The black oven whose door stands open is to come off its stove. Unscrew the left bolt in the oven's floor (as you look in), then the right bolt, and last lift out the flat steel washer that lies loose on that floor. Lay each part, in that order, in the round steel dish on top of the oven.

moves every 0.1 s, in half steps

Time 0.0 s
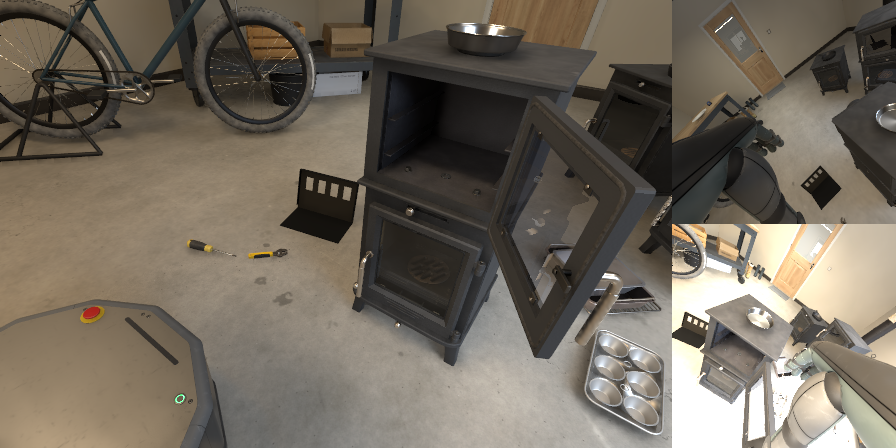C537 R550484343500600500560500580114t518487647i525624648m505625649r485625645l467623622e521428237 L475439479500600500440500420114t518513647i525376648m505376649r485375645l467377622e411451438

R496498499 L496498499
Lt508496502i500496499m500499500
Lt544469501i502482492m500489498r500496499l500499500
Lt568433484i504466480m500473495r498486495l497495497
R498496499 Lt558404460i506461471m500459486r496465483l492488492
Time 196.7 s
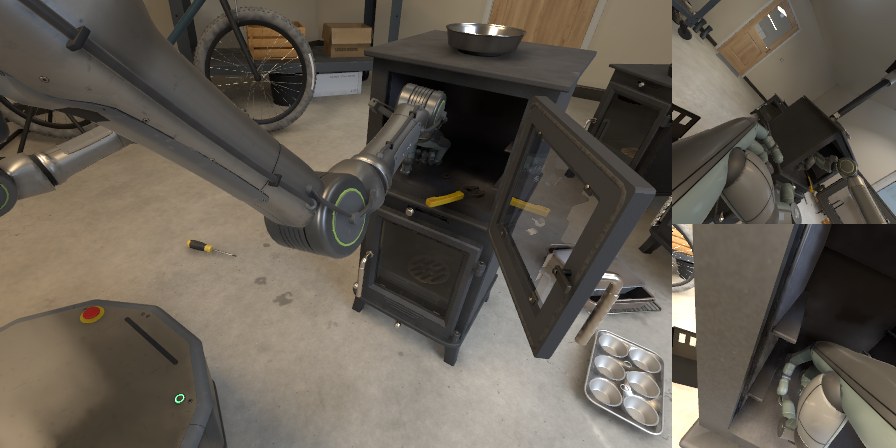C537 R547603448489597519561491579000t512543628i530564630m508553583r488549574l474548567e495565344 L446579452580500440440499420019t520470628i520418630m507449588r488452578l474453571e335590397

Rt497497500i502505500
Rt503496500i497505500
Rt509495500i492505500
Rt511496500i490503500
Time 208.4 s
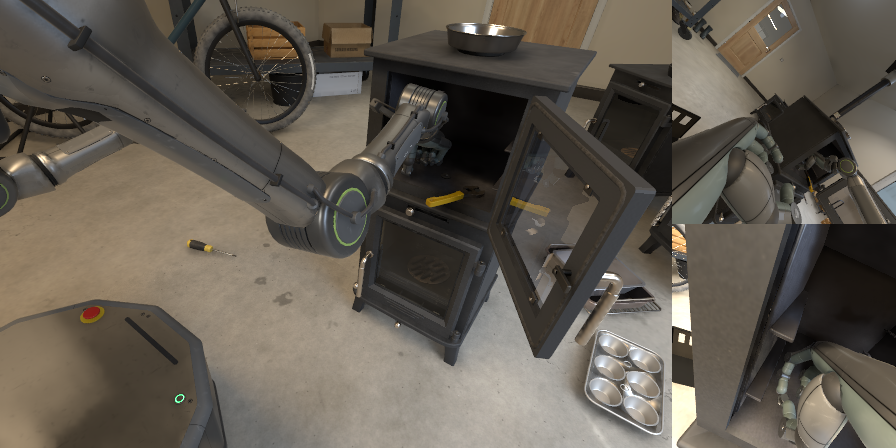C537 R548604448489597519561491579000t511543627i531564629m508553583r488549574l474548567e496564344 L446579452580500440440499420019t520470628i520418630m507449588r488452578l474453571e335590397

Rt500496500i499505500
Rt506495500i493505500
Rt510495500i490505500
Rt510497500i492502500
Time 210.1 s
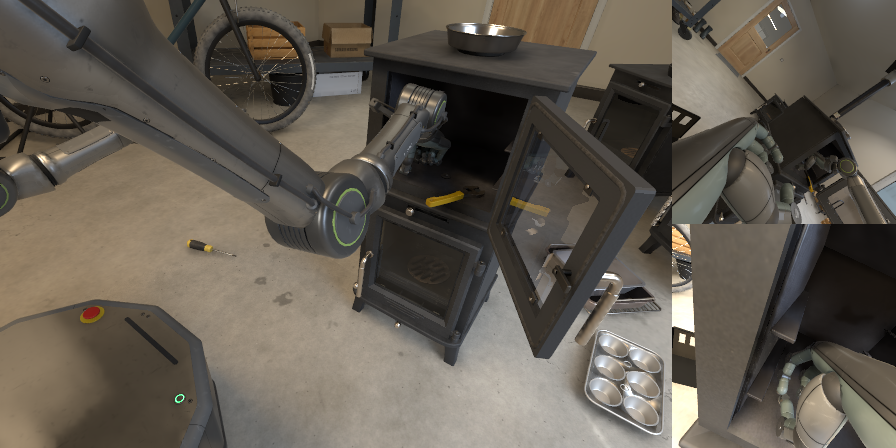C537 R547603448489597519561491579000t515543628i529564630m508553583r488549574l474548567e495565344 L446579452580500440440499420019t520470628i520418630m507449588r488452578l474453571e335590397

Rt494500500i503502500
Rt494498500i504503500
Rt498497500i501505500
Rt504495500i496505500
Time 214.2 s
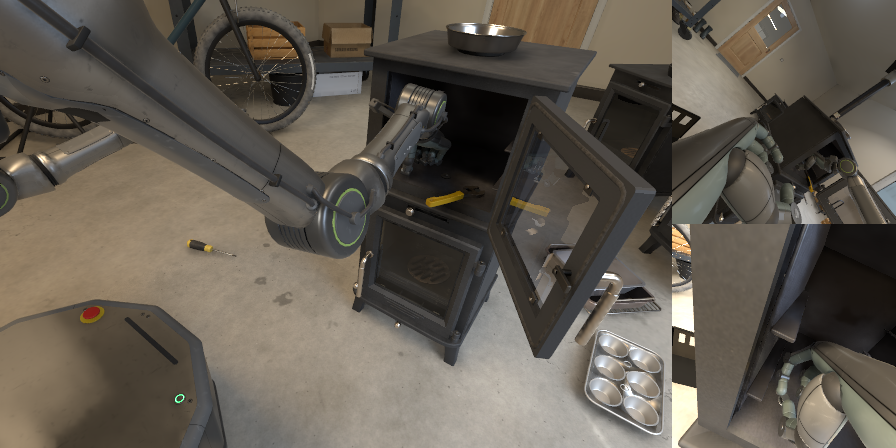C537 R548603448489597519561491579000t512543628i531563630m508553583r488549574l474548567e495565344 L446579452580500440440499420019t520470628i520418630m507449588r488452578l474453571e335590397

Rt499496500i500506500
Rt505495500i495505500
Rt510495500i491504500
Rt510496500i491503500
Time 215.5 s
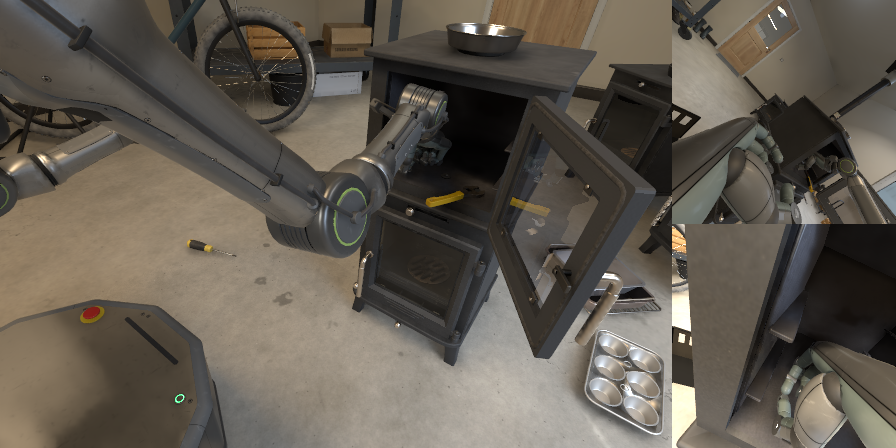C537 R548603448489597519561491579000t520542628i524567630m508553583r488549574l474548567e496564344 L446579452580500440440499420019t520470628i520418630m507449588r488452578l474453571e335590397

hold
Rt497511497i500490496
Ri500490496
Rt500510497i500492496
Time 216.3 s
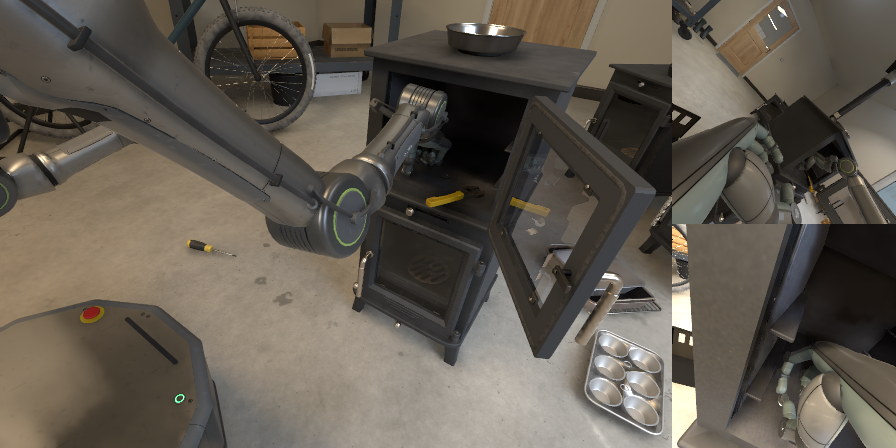C537 R548603448489597519561491579000t511543628i532565629m508553583r488549574l474548567e496565344 L446579452580500440440499420019t520470628i520418630m507449588r488452578l474453571e335590397

Rt503495500i497505500
Rt507495501i492505500
Rt509495501i491504500
Rt499501500i501500500
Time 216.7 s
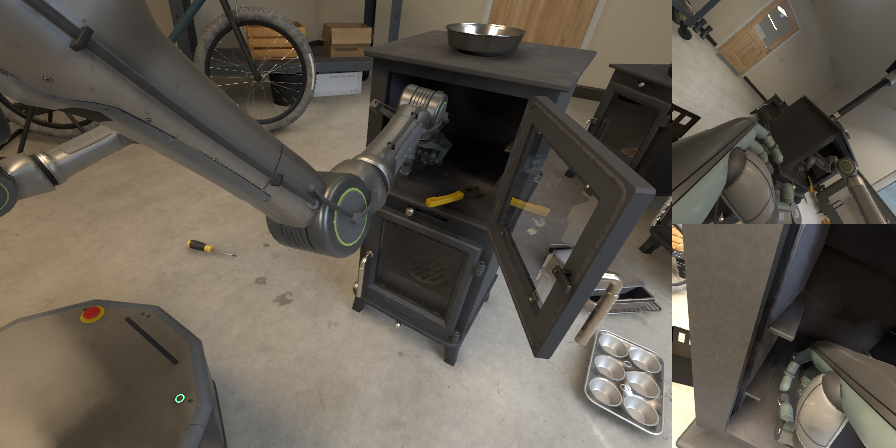C537 R548604448489597519561492579006t517538628i525572630m508553583r488549574l474548567e496564344 L446579452580500440440499420019t520470628i520418630m507449588r488452578l474453571e335590397

Rt502500500i499502500m500499504r500499502l500499502
Rt503500500i497502500m500499506r499500502l501498504
Rr499500502
R498496499r500500502l501500502
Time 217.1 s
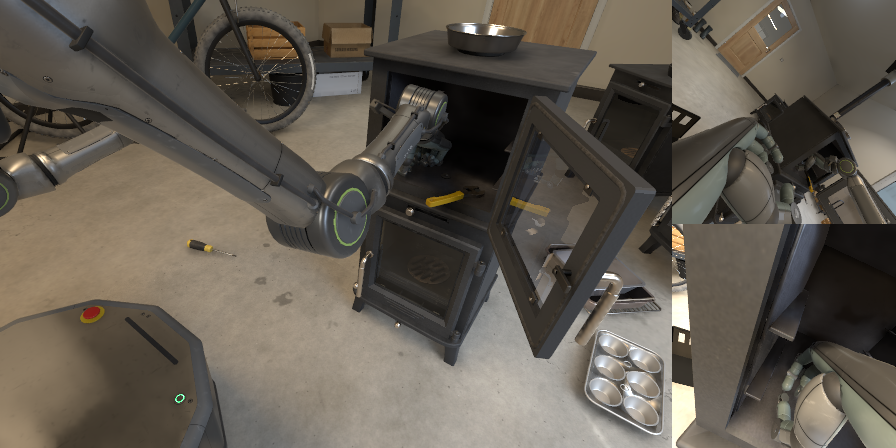C537 R548604448489597519561491579007t520538628i522574630m508552588r488549577l475546570e496564344 L446579452580500440440499420019t520470628i520418630m507449588r488452578l474453571e335590397

R498494499i499500500
Rr500499501
Rr500499501
R500496500
hold
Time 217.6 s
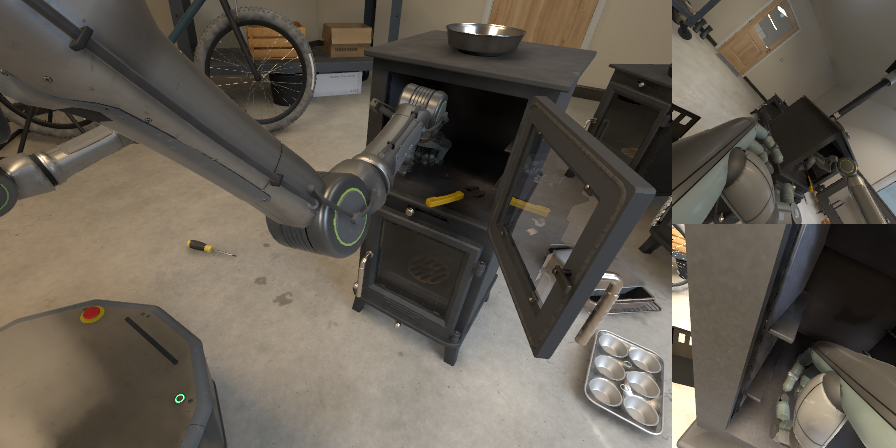C537 R548603448489597519561491579007t520538628i521574630m508552588r488548579l475546571e496564344 L446579452580500440440499420019t520470628i520418630m507449588r488452578l474453571e335590397

hold
hold
Rt500502500i500497500
Rt500505500i500495500
Ri500495500
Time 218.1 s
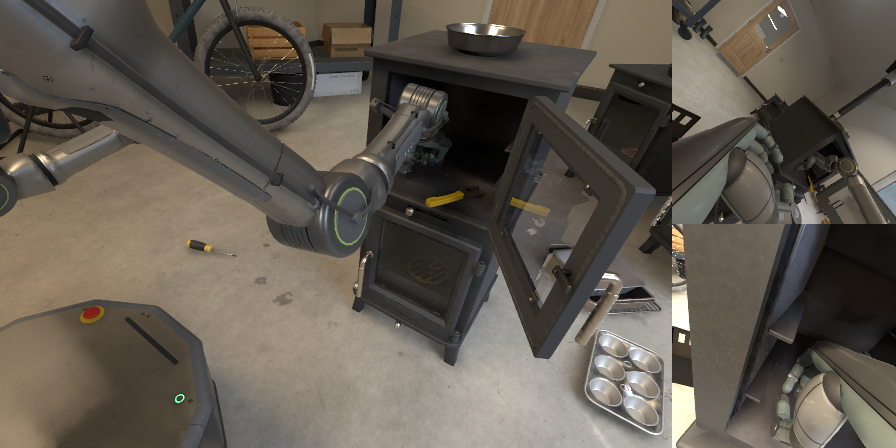C537 R548603448489597519561491579003t520540628i521570630m508552588r488548579l475546571e496564344 L446579452580500440440499420019t520470628i520418630m507449588r488452578l474453571e335590397

Rt500499500i501495500
Ri501494500
Rt500500499i500499499
Rt500504498i500497497m500500498r500500498l500500499
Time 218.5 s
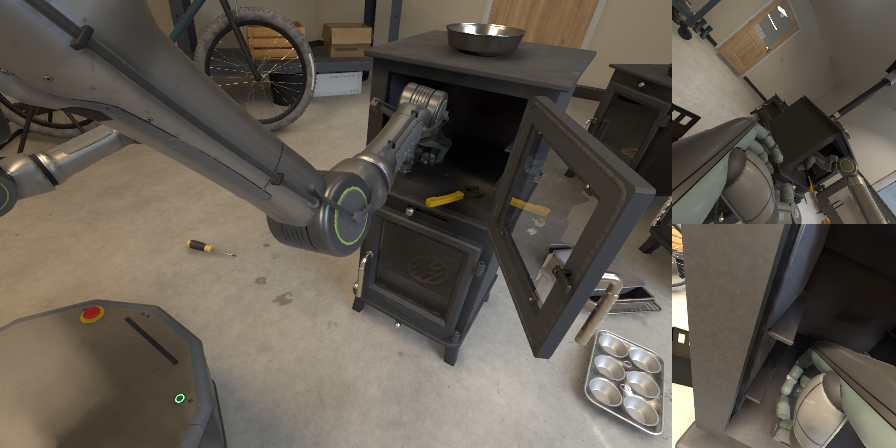C537 R548603448489597519561491579002t520539628i522567630m508552588r488548579l475546571e496564344 L446579452580500440440499420019t520470628i520418630m507449588r488452578l474453571e335590397

Rm500500496r500500496l500500497
R499498497t501505499i501496498
Rm500500496r500500496l501500497
Rt501503500i501497499m500500496r500500497l501501497
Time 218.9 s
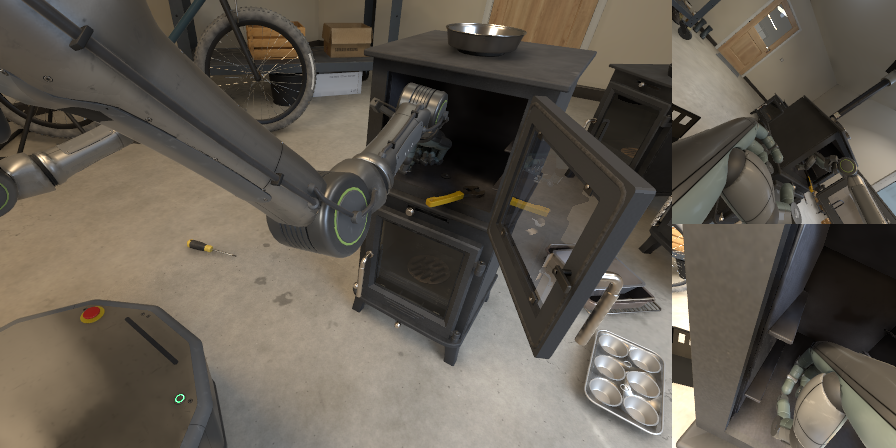C537 R548603448489597519561491579002t521540628i522568630m508552583r488548574l475547567e496564344 L446579452580500440440499420019t520470628i520418630m507449588r488452578l474453571e335590397

Rt500503499m500500496r500500497l501501497
Ri500496498m500500497r500501497l500501498
Rm500501498l500501498
Rr500501498
Rm500501498r499501498
Rm500500499r499501499
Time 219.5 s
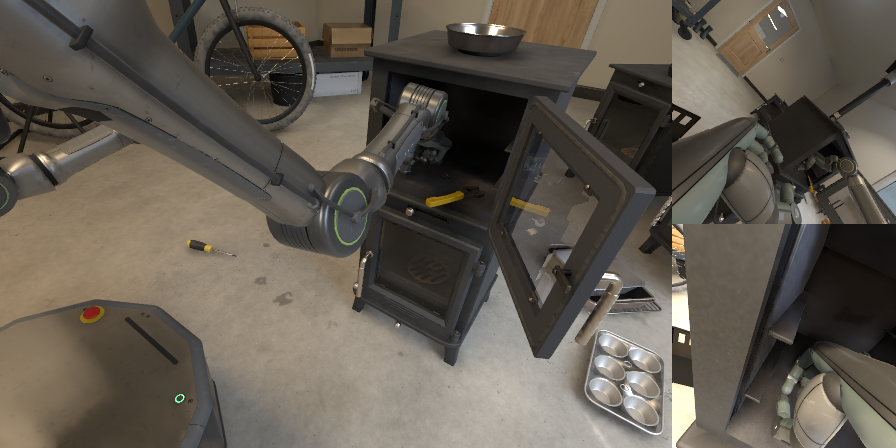C537 R548603448489597519561491579002t520540628i522568630m508553578r488549570l475548564e496564344 L446579452580500440440499420019t520470628i520418630m507449588r488452578l474453571e335590397

Rt500504498i501495498l500500499
Rt500505498m500500498r500501499l500501499
Ri501494497r500501498l500501498
Rt500506497m500501497r500501498
Rt501507497i502493496r500501498
Rl500500499
Ri501493497r500501499
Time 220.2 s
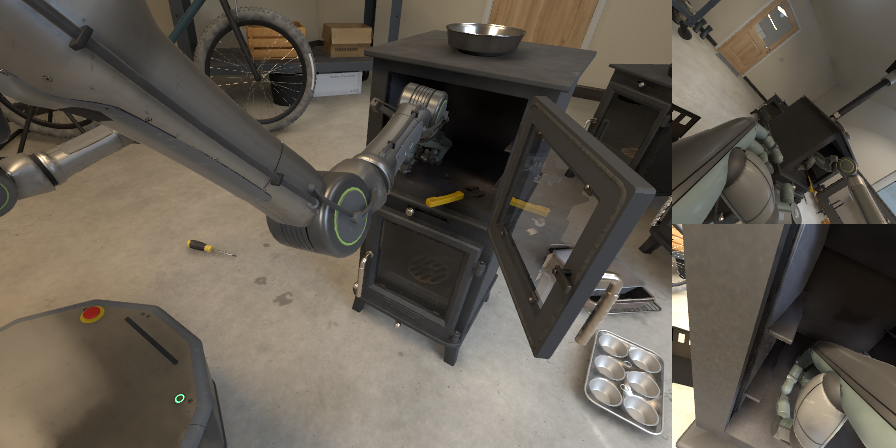C537 R548603448489597519561491579002t521541628i523568630m508554575r488551567l474550561e496564344 L446579452580500440440499420019t520470628i520418630m507449588r488452578l474453571e335590397

Rt500504498i500495498
Rt500503498i500497498m500500501l501500500
Rt500504498i501496498m500499501r500500501l501500501
Rt501508497i501492497m500500501
Rt500501499i500499499m500500501l500500501
Rt500496500i500505500m500500502r500499502l500499501
Rm500500503l500499502
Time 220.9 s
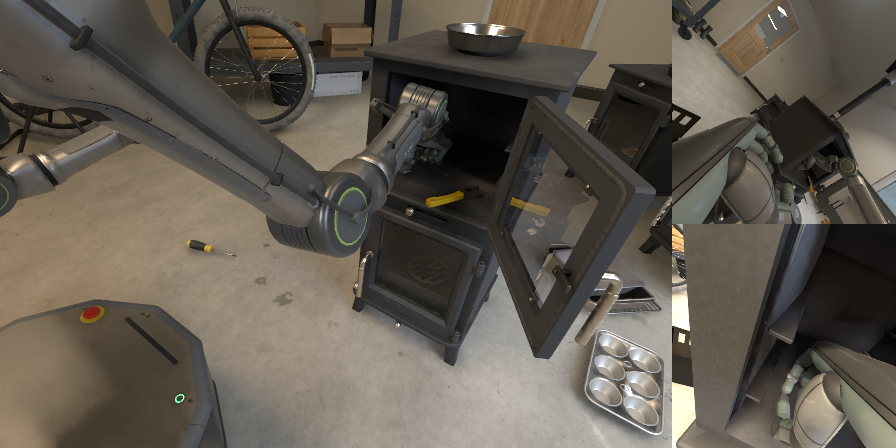C537 R548603448489598519561492579005t521539627i522570630m508553577r488550569l474549562e496564344 L446579452580500440440499420019t520470628i520418630m507449588r488452578l474453571e335590397

Rm500500503r500499503
Rt501499500i499501500l500500502
Rm500500502r500500502
Rt501501500i499499500m500500502l501500502
Rt501504499i501495499r500500501
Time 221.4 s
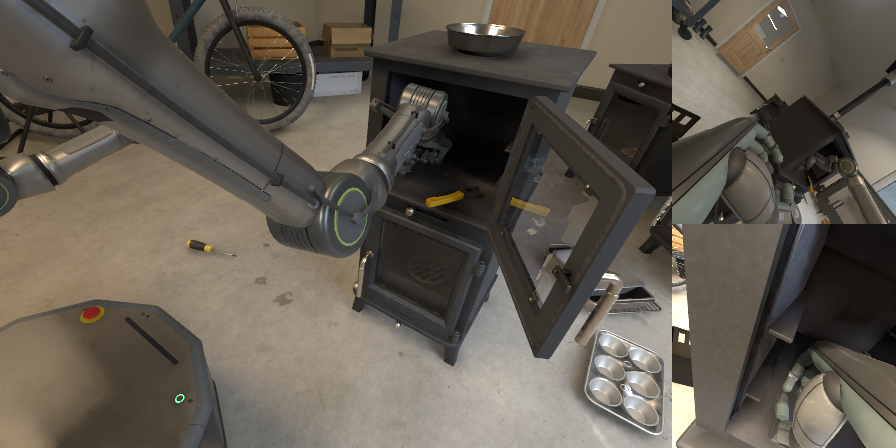C537 R548603448489597519561491579007t522537628i521572630m508553581r488550572l474548565e496564344 L446579452580500440440499420019t520470628i520418630m507449588r488452578l474453571e335590397

Rt501509498i502490498r500500501
Rt501511497i502489497m500500501r500500501
Rt498509498i501491497l500500501
Rm500500501r500500501
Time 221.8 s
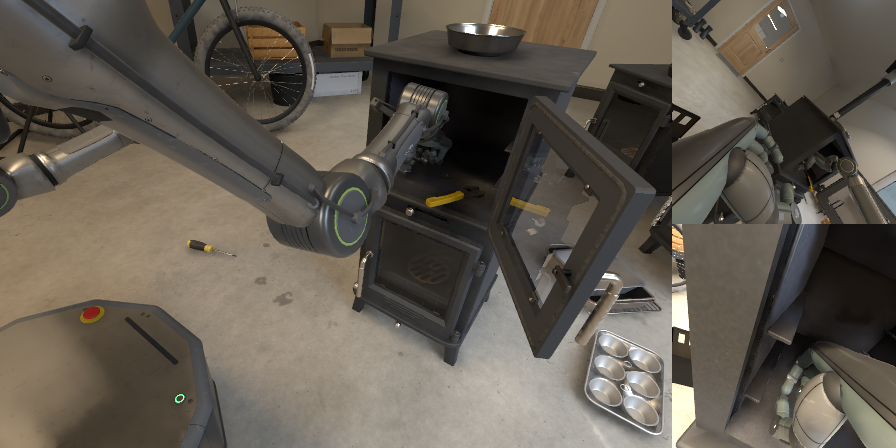C537 R548603448489597519561491579002t521541628i522568631m508553582r488550573l474548566e496564344 L446579452580500440440499420019t520470628i520418630m507449588r488452578l474453571e335590397

Rt497509496i502491495
Ri503491495
Rt497510496i504491495
Rt497511496i503490495m500500501
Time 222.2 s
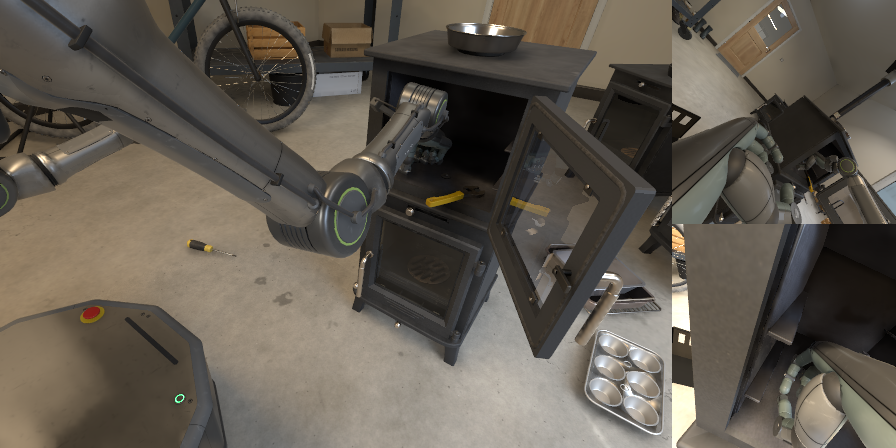C537 R548603448489597519561491579000t517542628i526567631m508553582r488550573l474548567e496564344 L446579452580500440440499420019t520470628i520418630m507449588r488452578l474453571e335590397

Rt498511496
Rt499510497i500491496
hold
Rt495501500i503500500
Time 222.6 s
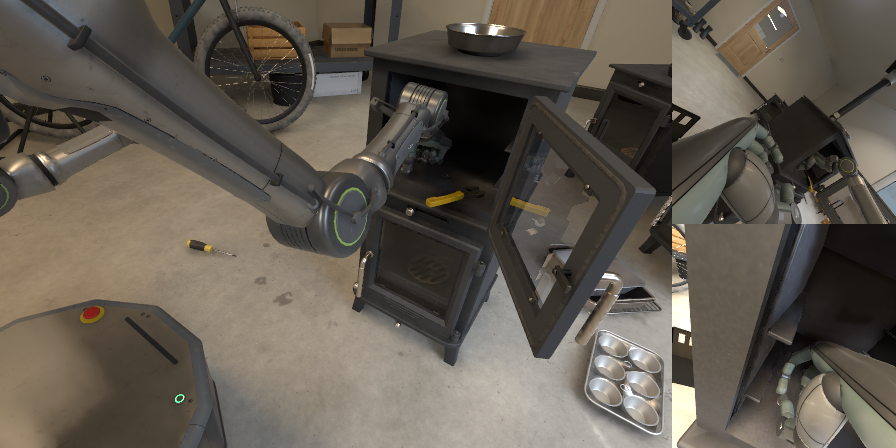C537 R548603448489597519561492579000t514543628i530563630m508553583r488550573l474548567e496564344 L446579452580500440440499420019t520470628i520418630m507449588r488452578l474453571e335590397

Rt494498500i504503500
Rt495497500i504506500
Rt500495500i499506500
Rt506495500i493505500
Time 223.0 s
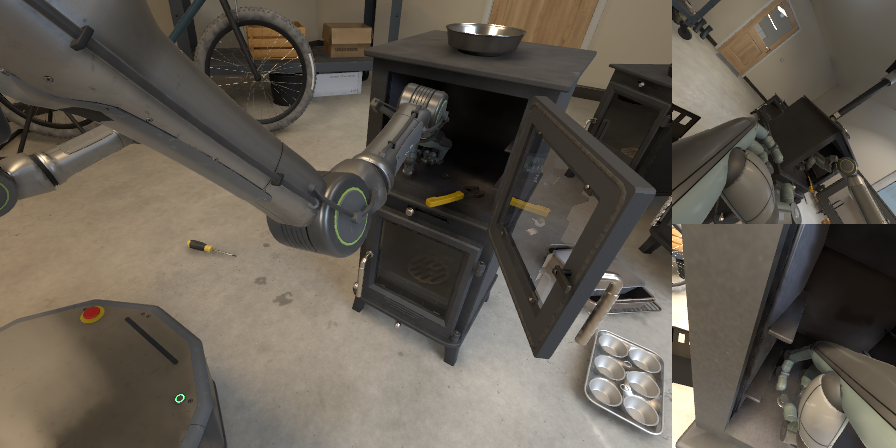C537 R548603448489597519561491579004t510540628i532569630m508553583r488550573l474548567e496564344 L446579452580500440440499420019t520470628i520418630m507449588r488452578l474453571e335590397

Rt511496500i490504500
Rt510498500i491502500
Rt506502499i495498499
Rt502507498i499492498
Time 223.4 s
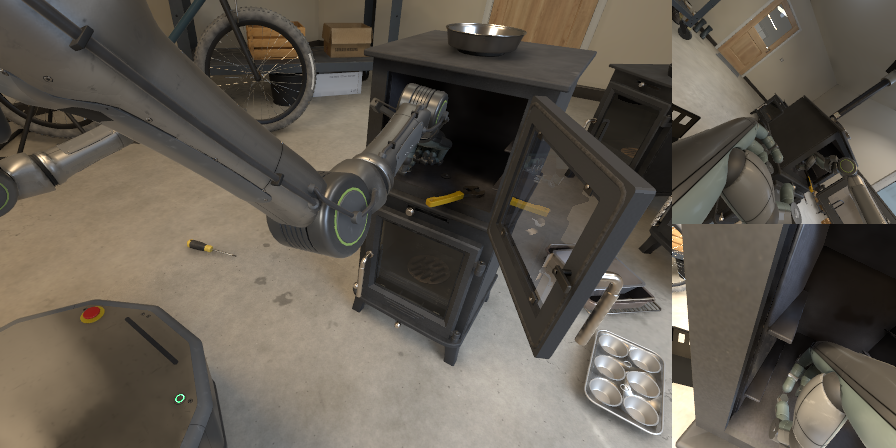C537 R548603448489597519561491579006t522538627i521571630m508553583r488550573l474548567e496564344 L446579452580500440440499420019t520470628i520418630m507449588r488452578l474453571e335590397

Rt501511497i502489497
Rt499509498i502490497
hold
Rt498508497
Rt497509496i502491495
